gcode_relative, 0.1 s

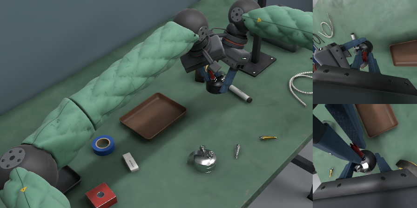R 969 -34 100, -19 40 -90, 90 44 0, 59. L 954 -14 147, 25 -33 -91, 3 94 -34, 20. Camera 41 231 863, 75 -7 -66, -14 -99 -6

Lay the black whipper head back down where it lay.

T1 G91 G1 X0.0 Y0.0 Z0.0 A0.0 B0.0 C0.0 S53.2
T2 G91 G1 X0.0 Y0.0 Z0.0 A3.0 B-3.6 C-10.3 S20.1
